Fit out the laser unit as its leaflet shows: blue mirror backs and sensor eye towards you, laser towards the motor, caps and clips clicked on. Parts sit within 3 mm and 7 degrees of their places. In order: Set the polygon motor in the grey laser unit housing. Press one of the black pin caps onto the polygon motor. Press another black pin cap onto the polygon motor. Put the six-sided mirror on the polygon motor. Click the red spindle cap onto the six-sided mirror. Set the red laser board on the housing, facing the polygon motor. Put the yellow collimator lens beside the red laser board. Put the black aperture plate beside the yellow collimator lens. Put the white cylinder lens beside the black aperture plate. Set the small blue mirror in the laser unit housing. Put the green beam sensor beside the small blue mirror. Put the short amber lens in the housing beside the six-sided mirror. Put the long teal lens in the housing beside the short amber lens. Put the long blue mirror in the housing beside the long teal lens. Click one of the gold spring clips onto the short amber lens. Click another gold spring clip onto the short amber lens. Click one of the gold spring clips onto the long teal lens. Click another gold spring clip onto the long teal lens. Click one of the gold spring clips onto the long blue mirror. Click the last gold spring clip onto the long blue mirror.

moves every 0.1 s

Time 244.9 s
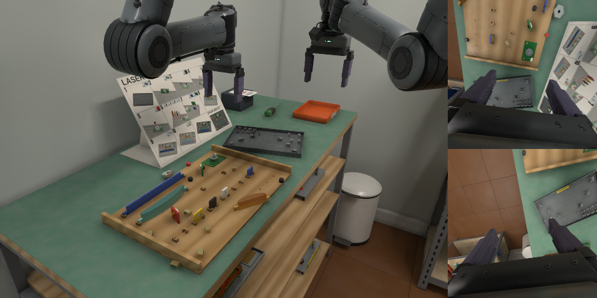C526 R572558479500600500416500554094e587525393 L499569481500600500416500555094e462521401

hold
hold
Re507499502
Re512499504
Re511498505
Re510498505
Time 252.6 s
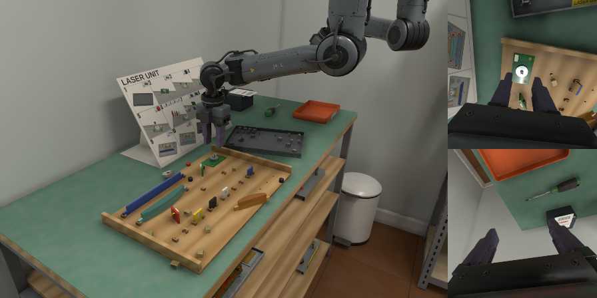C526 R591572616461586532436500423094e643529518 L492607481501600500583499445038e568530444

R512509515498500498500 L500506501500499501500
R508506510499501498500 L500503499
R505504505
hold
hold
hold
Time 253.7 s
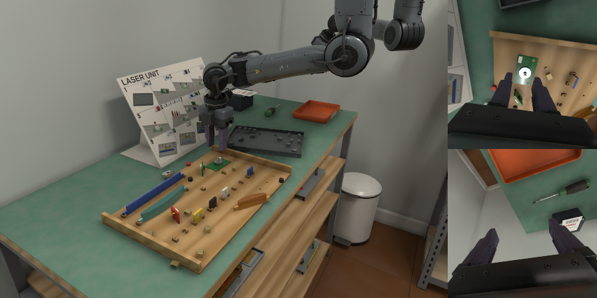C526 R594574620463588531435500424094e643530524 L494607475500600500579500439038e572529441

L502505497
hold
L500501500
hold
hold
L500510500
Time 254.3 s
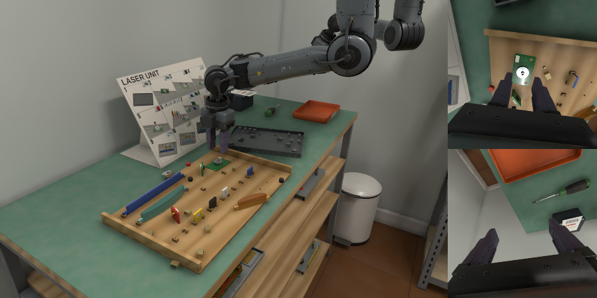C526 R594574620463588531435500424094e643530523 L495608474500600500579500439038e573529442

L500519500
L500522501
L500521500
L500516500
L500509500
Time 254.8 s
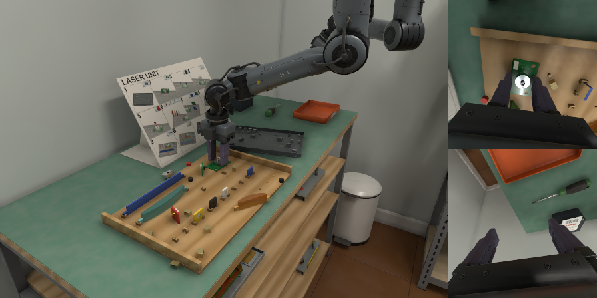C526 R595574620463588531435500424094e643530523 L495618474500600500579500439038e572529447

L500504500
hold
hold
L500500500500500500462
hold
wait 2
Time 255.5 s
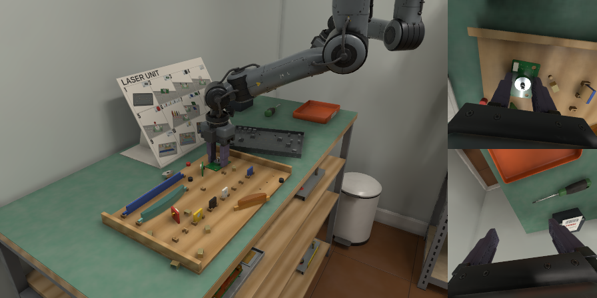C526 R594574620463588531435500424094e643530524 L495620474500600500579500439034e571529448

hold
hold
hold
hold
L499489500
L500478500
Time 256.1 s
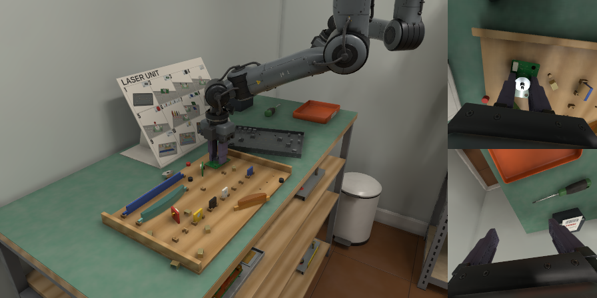C526 R595574620463588531435500424094e643530523 L494616474500600500579500439027e572529447

L504474504500503500500
L509474511500507500500
L518483524500513500500
L526493534500519500500
L534498543500524499500
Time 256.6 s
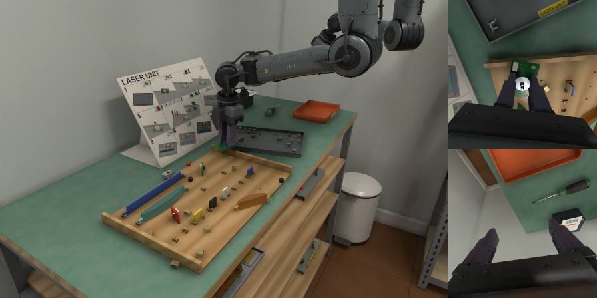C526 R595574620463588531435500424094e643530524 L504607486500600500562500422027e574529439

L537499548500526499500
L537500549500527500500
L538500549501528500500
L538499550501528499500
L538500550501528499500
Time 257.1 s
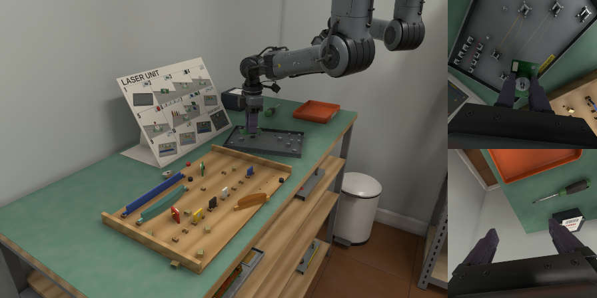C526 R595574620463588531435500424094e643530523 L523607511500600500520500402027e569530440

L536500549501528500500
L535500546500526500500
L529504538500521500500
L521510528501515499500
L512517515501509499500
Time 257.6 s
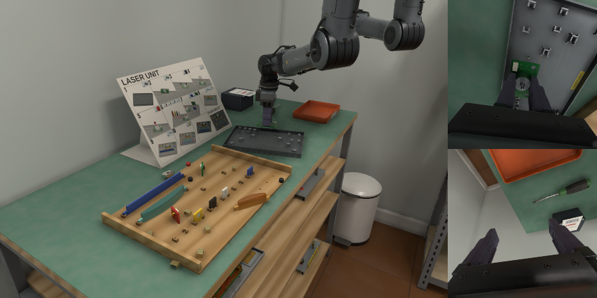C526 R595574620463588531435500424094e643530523 L540611534500600500475500403027e566529452

L505520507
L501516502500501500500
L500510500
hold
L500501500
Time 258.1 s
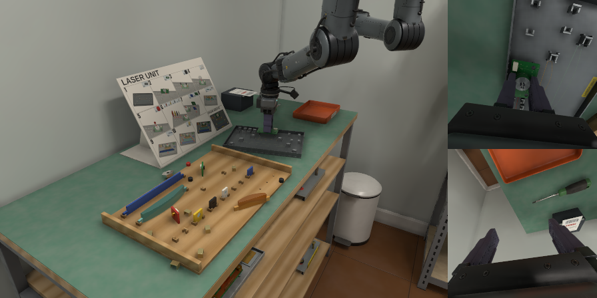C526 R595574620463588531435500424094e643530523 L541617535500600500473500404027e567528456

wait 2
L501501499
L502503499500501499500
L502506499
L500507500500500500500
L500507500e496500500
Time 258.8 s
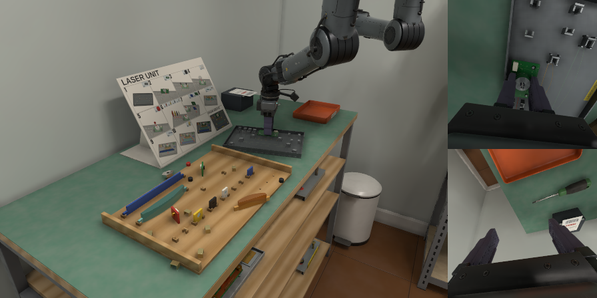C526 R594574620463588531435500424094e643530523 L542620534501600500473500404027e567528457

L500505501e495501499
L499503500
hold
hold
L500501500
L500500500
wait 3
L500500500500500500510
L500500500500500500506
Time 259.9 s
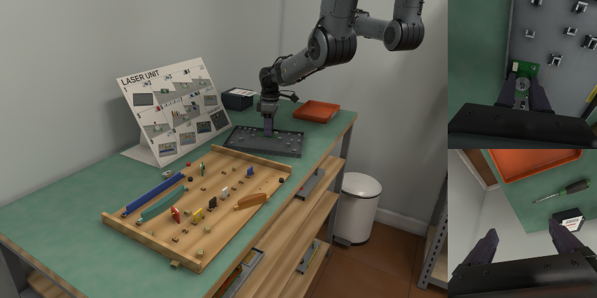C526 R594574620463588531435500424094e643530524 L542620534501600500472500404027e566528457

hold
hold
L500499500
L500491500
L500482499
